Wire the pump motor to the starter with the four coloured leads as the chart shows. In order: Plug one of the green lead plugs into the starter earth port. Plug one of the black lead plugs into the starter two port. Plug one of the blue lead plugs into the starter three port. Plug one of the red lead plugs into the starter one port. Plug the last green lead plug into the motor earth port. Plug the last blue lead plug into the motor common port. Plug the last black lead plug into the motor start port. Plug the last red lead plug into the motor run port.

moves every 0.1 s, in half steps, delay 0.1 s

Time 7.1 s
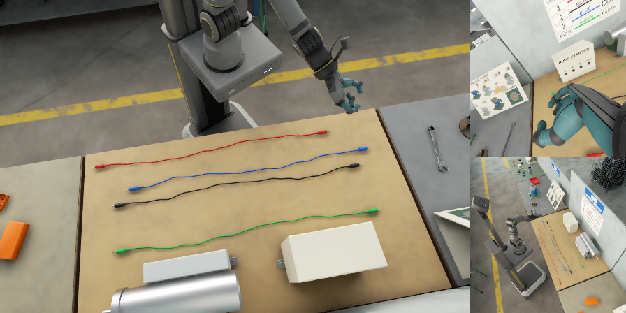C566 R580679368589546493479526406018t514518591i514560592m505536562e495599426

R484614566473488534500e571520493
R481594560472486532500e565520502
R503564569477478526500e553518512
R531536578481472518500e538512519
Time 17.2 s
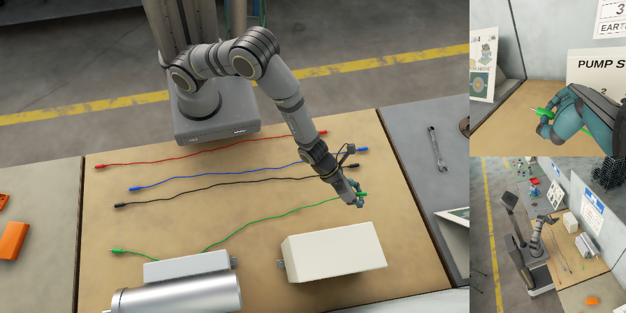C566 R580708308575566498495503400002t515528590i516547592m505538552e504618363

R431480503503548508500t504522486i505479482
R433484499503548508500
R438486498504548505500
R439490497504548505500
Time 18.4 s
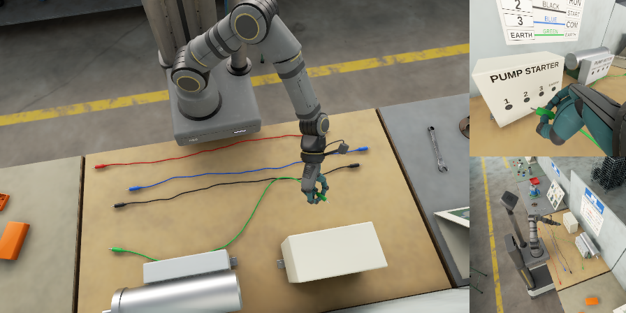C566 R551704303548574452426504433002t515528590i515547592m505538552e505614379

R444500488505546506500
R446502486504546505500
R445504485504546505500
R448506482502548506500
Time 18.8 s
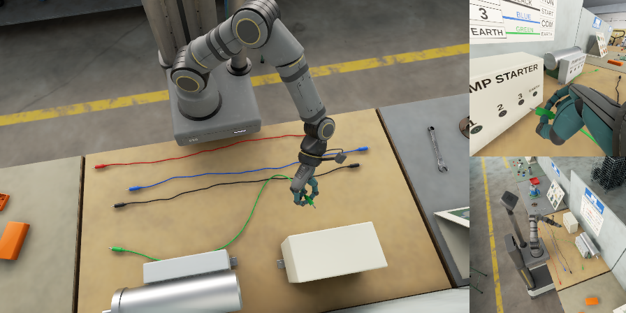C566 R542705301531576443411503454003t515527590i517547592m505538551e506615376

R447508478504548505500
R453516473504542505500
R460528465504536505500
R473540460502526503500
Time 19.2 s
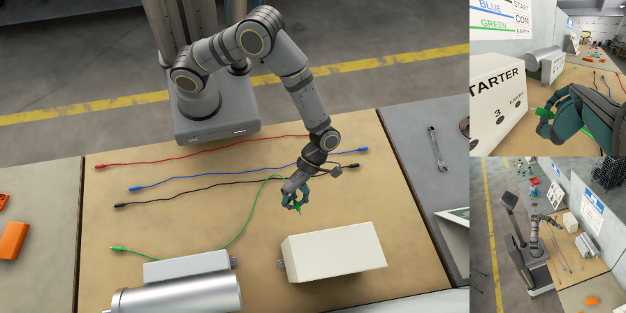C566 R533707297514578439402501478003t515527590i517547592m505538551e509619371

R487546454
R498544456
R502538460
R502526470500500500500
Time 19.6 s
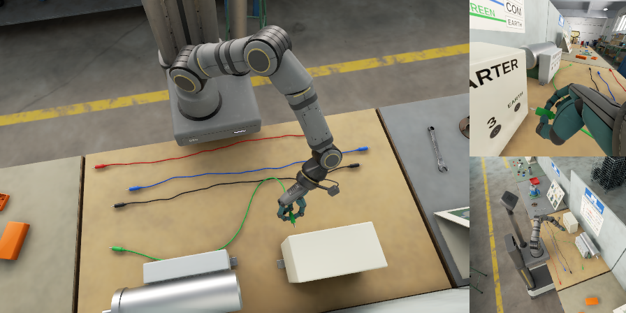C566 R532715290509578438401500485003t515527590i517547592m505538551e513627366

hold
Rt503510496m500500501
hold
hold
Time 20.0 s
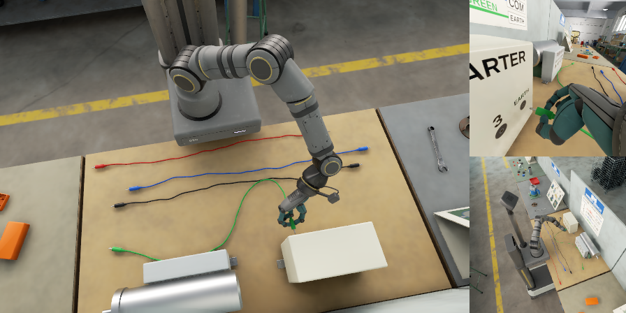C566 R533716288509578438401500485003t515527590i517547592m505538552e514629364

hold
hold
hold
R499500493500502500500
R502500486500504500500
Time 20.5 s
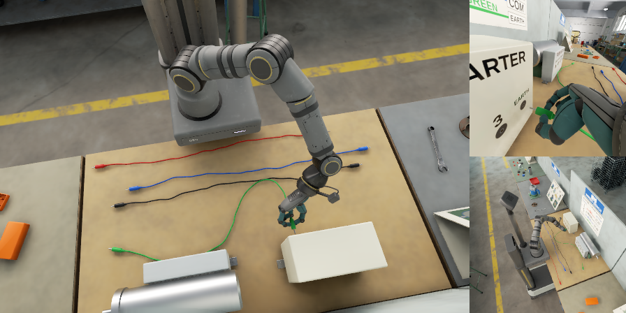C566 R533716288509578438401500485003t516527590i517547592m505538552e514629364

R501500482500506500500
R501500482
R500500484
R502498486e506510498
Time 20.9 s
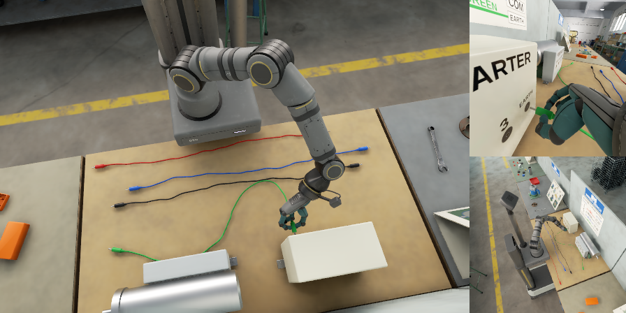C566 R533717285507578438401500488003t516527590i517547592m505538552e514631362

R500498487
R499498488
R500498490
Rt503513494i502485489
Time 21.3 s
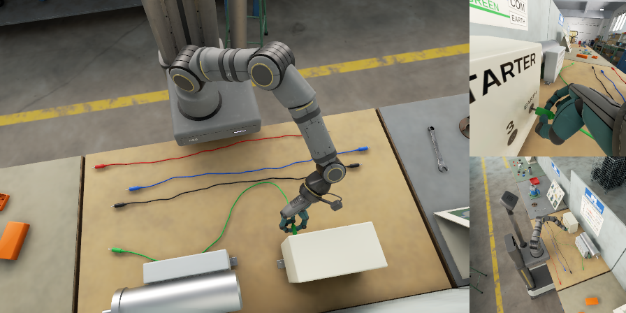C566 R533716283507578438401500488003t516527590i517547592m505538552e515632362

Rt503515493i502483487
Rt504517492i504482486
Rt503513495i503486490
Rt503510496i503489492
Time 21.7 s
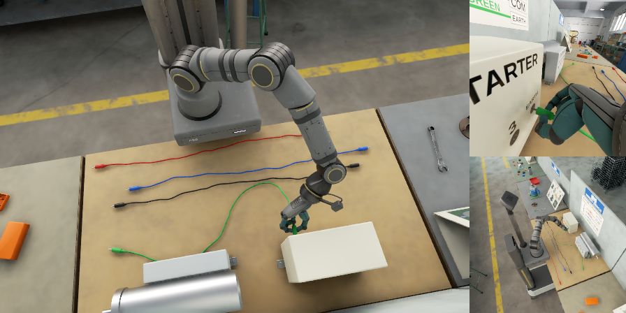C566 R534716283507578438401500488003t516527590i515547592m505538552e515632362

Rt502513495i503487491
Rt503515493i504485488
Rt503519491i505482486
R501500494500504500500t503521489i505481484
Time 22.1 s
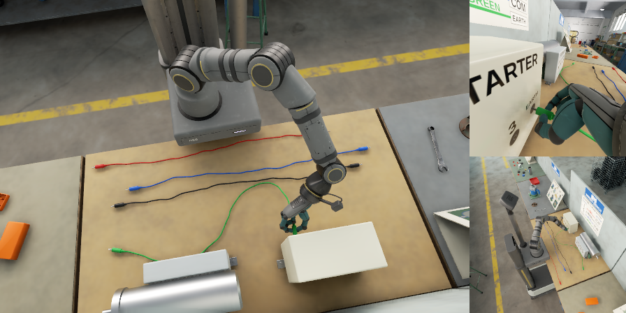C566 R534716283508578438401500487003t517527590i515547592m505538552e515632362

R503500490500506500500t504523487i506479482
R506500485502508499500i506479481
R505500481502506499500
R505500478502506499500t503522487
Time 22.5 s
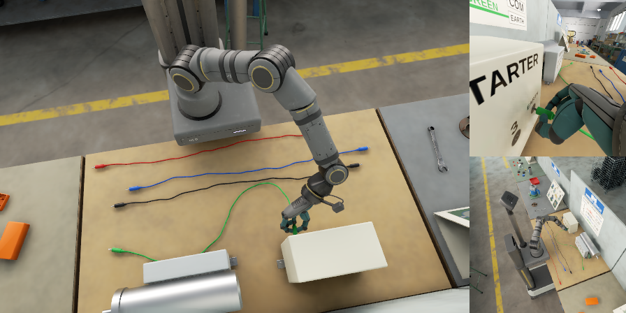C566 R534717282505579438400500492002t516528590i515547592m505538552e515634360

R506500475500504500500
R507498474
R507498474t503522486i506478482
R507498477
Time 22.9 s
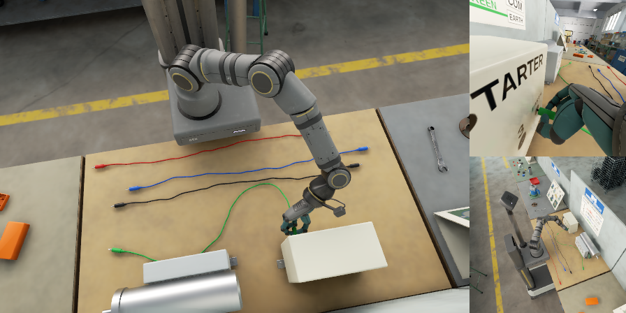C566 R534717280504578438400499493001t514529590i515549592m505538552e515636359

R506498482
R503500498
R499500506
R499500508
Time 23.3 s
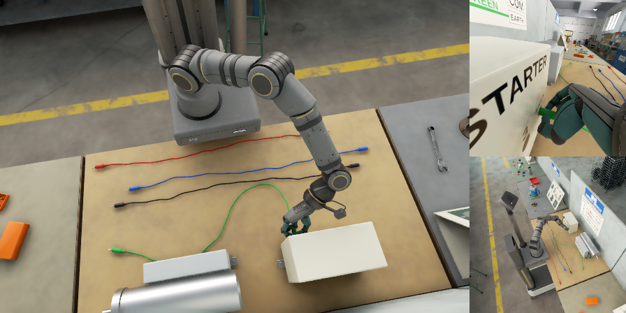C566 R534716280504578438400500493001t514529590i515549592m505538552e515636359

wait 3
R501498504
hold
hold
R500500500t501512493i503487492
R501500494t500500499i500499500
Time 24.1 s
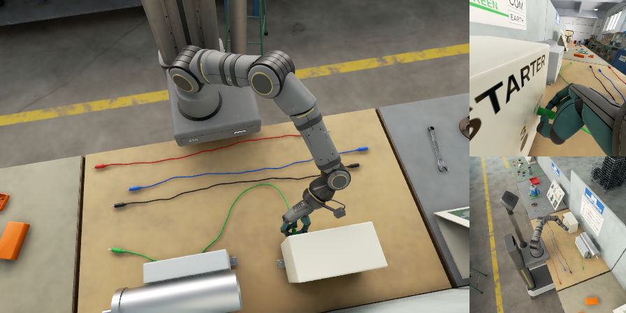C566 R534717280504578438400500493001t515529590i515548592m505538552e515635359

Rt500499500i500501500
R501496494t500498500i500501500
R501480502500498500500t500498500i500501499
R503458510500494500500t501497500i500502499
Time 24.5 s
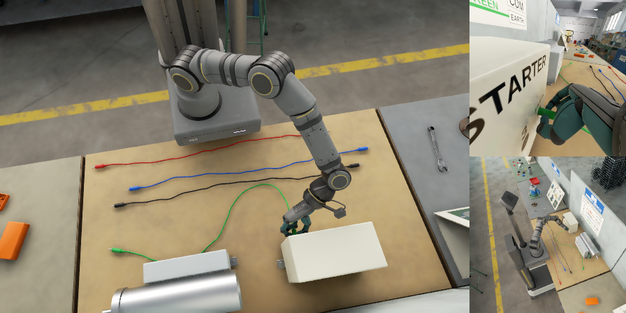C566 R534716280504578438400500493004t514527590i515551593m505538552e515635359

R509438528499484498500t500495500i499506499m500499504
R518430542498472497500t500497500i499505499m500499505
R528436552496462495500i500503500m500500505e474424561
R533450558496458495500t500497501i500502500m500500505
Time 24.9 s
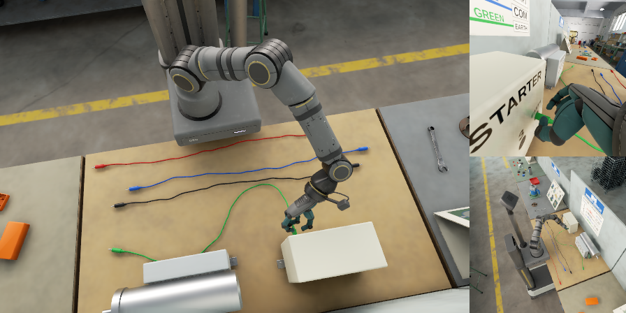C566 R537707284511578438402501483010t515524590i514556592m505537556e511624365

R537464557496456495500t499494501i499505500m500500504
R536474556498454494500t499495500m500499504
R538480554498454494500
R538486554498452494500i500501500
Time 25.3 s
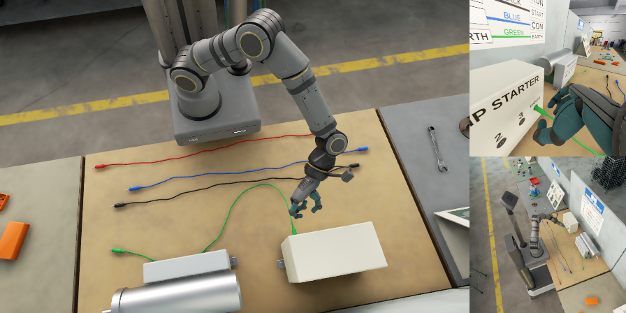C566 R544700295531576443411503455018t514518590i514561592m505536562e506615374

R536490553496452495500
R537494550496452495500
R536496548496454495500
R537500547498454494500
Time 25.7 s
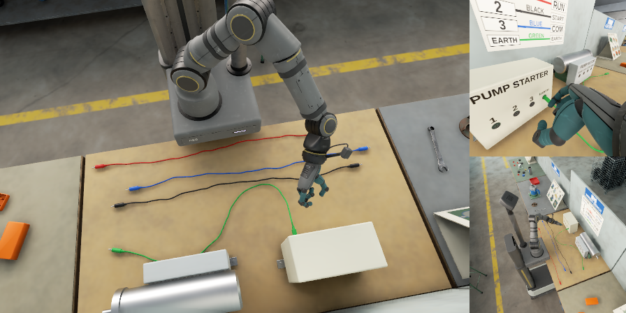C566 R550699303546574451424504435018t514518590i514561592m505536562e502611379

R537502544498454494500e488486527
R536506543498454494500
R537508540496454495500
R535512538496454495500
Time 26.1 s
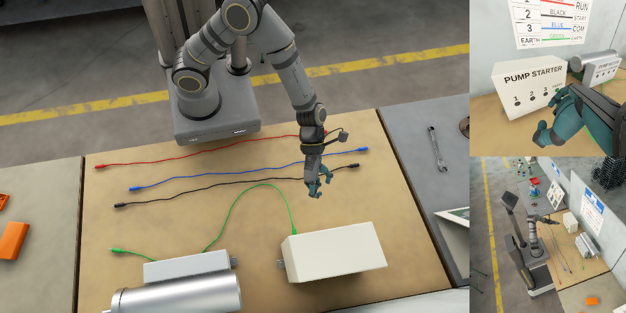C566 R557699311560571463444505417018t514518590i514561592m505536562e500609383

R536516536496452495500
R534518534496452495500
R536522533496452495500
R536524533498452494500
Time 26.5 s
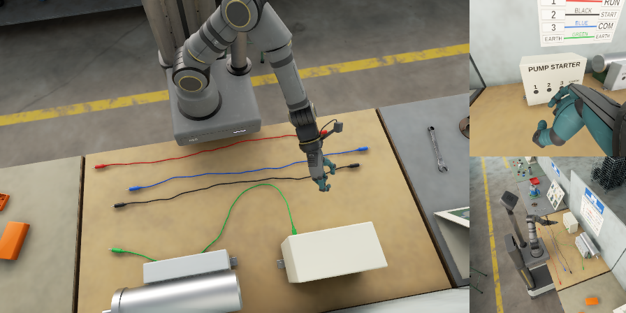C566 R564703319570569481471503404018t514518590i514561592m505536562e500609383

R538528532498452494500
R536530530498452494500
R539532530498452494500
R540534532498452494500
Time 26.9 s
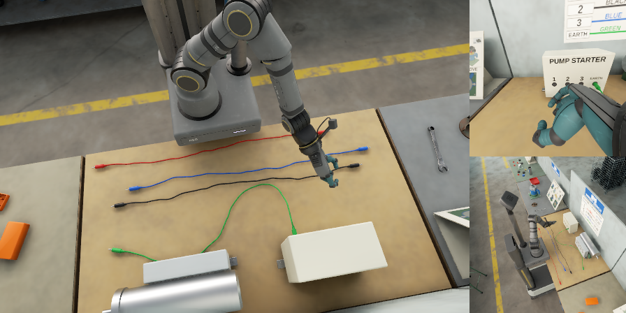C566 R571708325575567500498502400018t514518590i514561592m505536562e502611376

R540536532496456495500
R539536533498460497500
R537538534498464497500
R536538533499470496500
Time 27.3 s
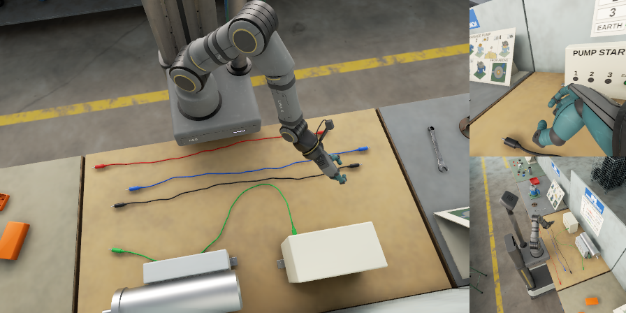C566 R577713330574565515519501402018t514518590i514561592m505536562e506616370

R531536529499478496500
R525532526500486497500
R515520516
R506510508
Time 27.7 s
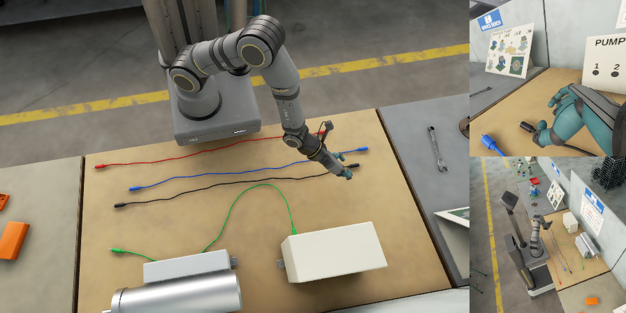C566 R582719335573564524531500405018t514518590i514561592m505536562e509621367

hold
hold
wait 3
R515508503
R532518508500502500500e526526513
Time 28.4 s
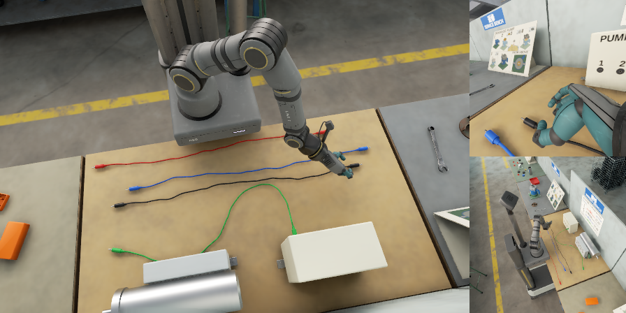C566 R583720336573564524531500405018t514518590i514561592m505536562e510622367

R547532511
R547540511
R537542509
R527540505t500503500i500497500
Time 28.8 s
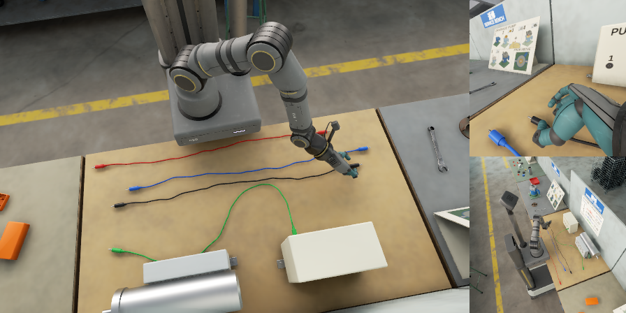C566 R590726338573564524531500405018t514518590i514561592m505536562e515629369

R515534503t501505500i501495500
R507528502i501495500
Ri501495500
R500508500i500495500
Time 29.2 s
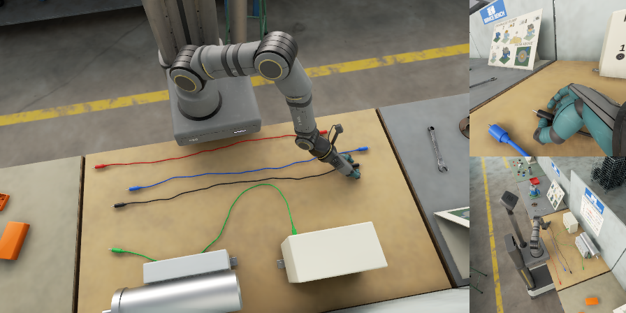C566 R593731339573564524531500405011t514522590i515556592m505536562e518633369

Rt499499500i500495500
Rt499496500i500495500
Ri500495500
Ri500495500
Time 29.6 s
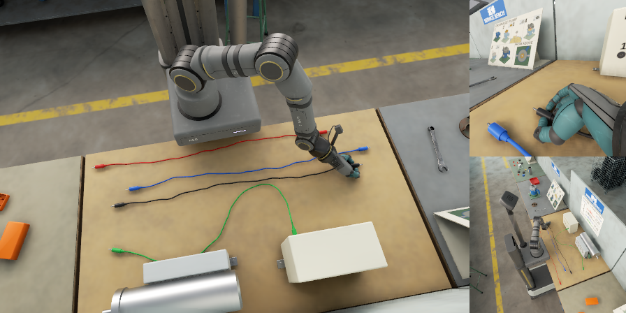C566 R593731339573564523531500405009t515521590i515550592m505536562e518633369

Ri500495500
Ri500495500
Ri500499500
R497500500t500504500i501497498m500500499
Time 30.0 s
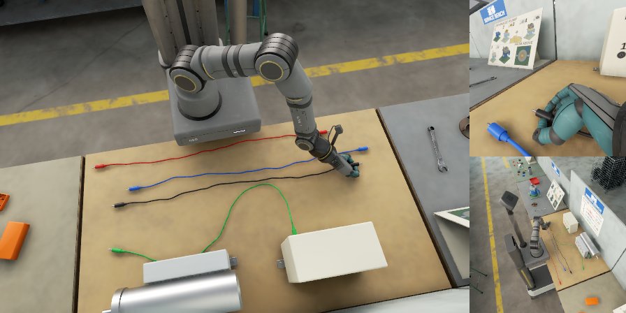C566 R593731339573564523531500405008t515520590i516545592m505536562e518633369

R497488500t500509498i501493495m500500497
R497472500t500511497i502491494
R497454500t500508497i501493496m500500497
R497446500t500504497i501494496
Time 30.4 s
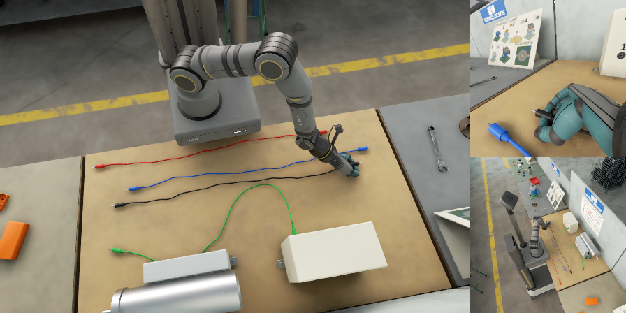C566 R593729339573564523531500405004t515524591i516545591m505537560e517631369

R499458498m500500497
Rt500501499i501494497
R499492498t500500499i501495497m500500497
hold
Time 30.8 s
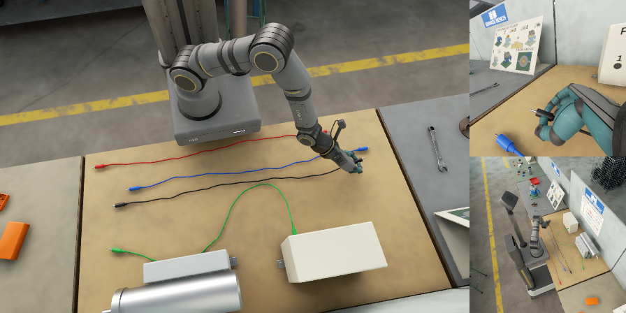C566 R593723339573564523531500405004t515525590i516545592m505537557e515627370

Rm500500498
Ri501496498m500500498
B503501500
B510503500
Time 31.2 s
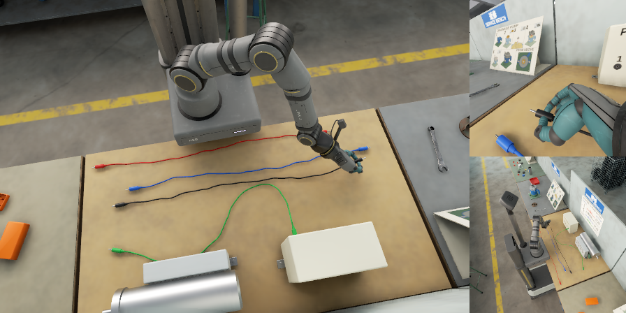C566 R593723339573564523531500405004t515524590i516545591m506537554e515627370

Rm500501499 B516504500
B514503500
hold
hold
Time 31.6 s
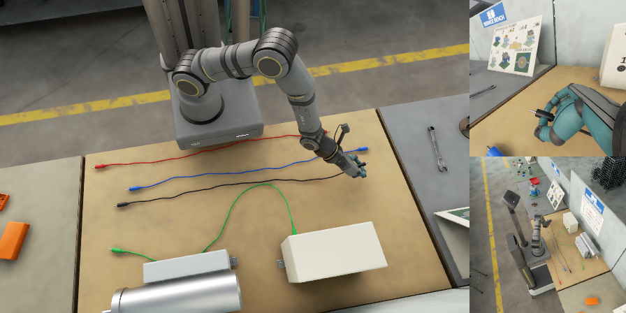C566 R595723333573564524531500405005t515524590i516545591m505538553e517627365

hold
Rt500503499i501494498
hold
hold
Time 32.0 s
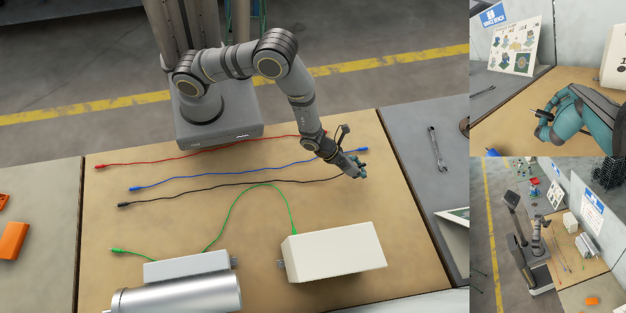C566 R595723334573564523531500405004t515524590i517545592m505538553e517627365

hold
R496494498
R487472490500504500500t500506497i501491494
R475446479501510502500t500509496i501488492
